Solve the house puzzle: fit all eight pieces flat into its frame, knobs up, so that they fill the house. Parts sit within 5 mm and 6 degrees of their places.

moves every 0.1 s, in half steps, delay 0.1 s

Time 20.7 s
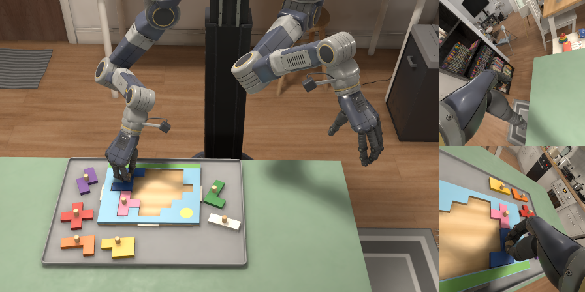C545 R441785499500600500450500413005t515534624i524556626m506554625r490543556l478542551e419761583 L585715465500600500442500581096t515512623i521394624m504394625r487393622l472396602e530713525

R492502495
R496504495
hold
R501504496
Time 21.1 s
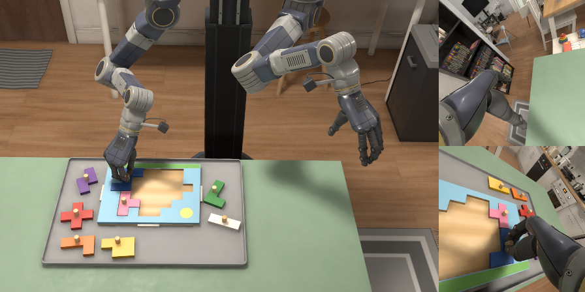C545 R440786499500600500450500413005t515534624i524556626m506554625r490543556l478542551e419761584 L585715465500600500442500581096t515512623i521394624m504394625r487393622l472396602e530713525

hold
R499504494
hold
Rt500507498i499495498m500498499
Rt500502500i500498500m500499500
R501502496t500499500i500501500m500501500
R501502496t500498500i500503500m500503500
Rt500497500i500504500m500504500
Rt500496500i500504500m500505500
R501500496t500487500i501515500m500514500r500499504l500500503
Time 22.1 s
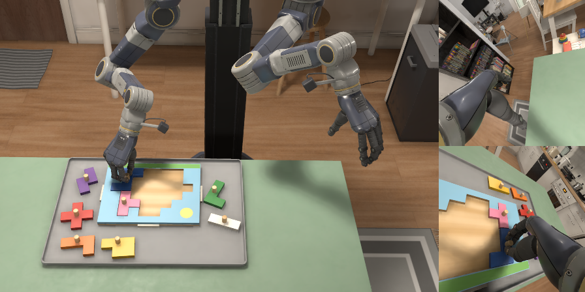C545 R440786499500600500450500413010t515532624i524558626m506556625r490543556l478542551e419761584 L585715465500600500442500581096t515512623i521394624m504394625r487393622l472396602e530713525

R501490496t500485499i499516499m500514500l500499503
R500478493t500491500i499510500m500510500r500498507l501498506
R501470484500494500500t500501500i499502500r500499504
R501470472502486501500t500504500i500498500r500500502l500500503
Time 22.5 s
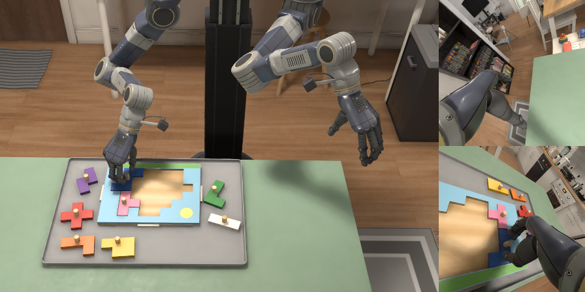C545 R440783499500600500450500413038t515518624i524573625m506571625r490541560l478540555e418761583 L585715465500600500442500581096t515512623i521394624m504394625r487393622l472396602e530713525

R501482451502472501500r500500502l500500502e469472489
R502496427500458500500t500501500r500500502e464466486
R502504408500444500500r500499503e463460476
R501506396500436500500r500500502l500500501e465452465
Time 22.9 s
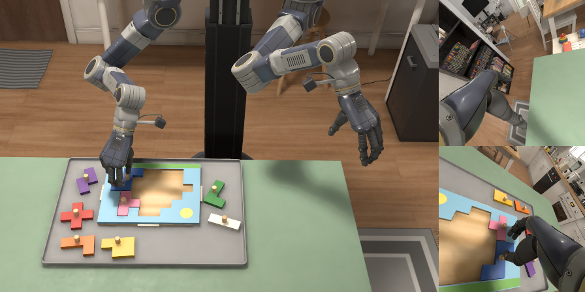C545 R440778490500600501469501405034t515522624i524571625m506571625r490541564l478540558e412754575 L585715465500600500442500581096t515512623i521394624m504394625r487393622l472396602e530713525

R501504388500434500500
R501504388498434499500
R501506388498434499500
R499506392498436499500
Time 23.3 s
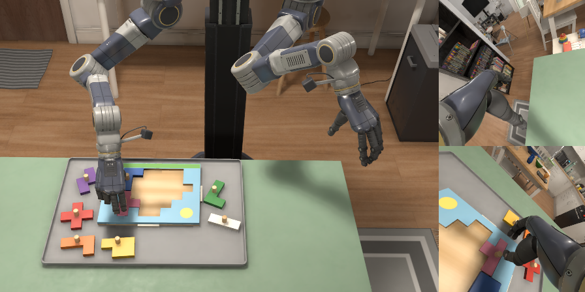C545 R440778467500600502518502402034t515522624i524571625m506571625r490540566l478540559e408742558 L585715465500600500442500581096t515512623i521394624m504394625r487393622l472396602e530713525

R500508405498444499500
R499510421497456501500
R499516447497472501500
R498518470498486499500
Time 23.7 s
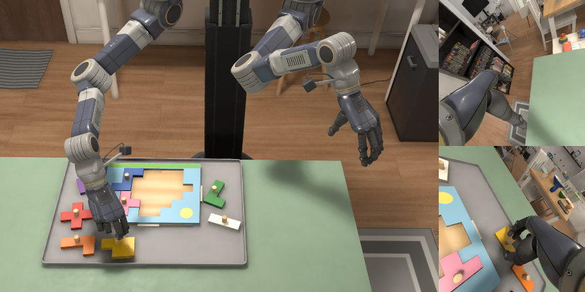C545 R441779447500600501557501418034t515522624i524571625m506571625r490540566l478540559e416733538 L585715465500600500442500581096t515512623i521394624m504394625r487393622l472396602e530713525

R496514483
R498508489
hold
hold
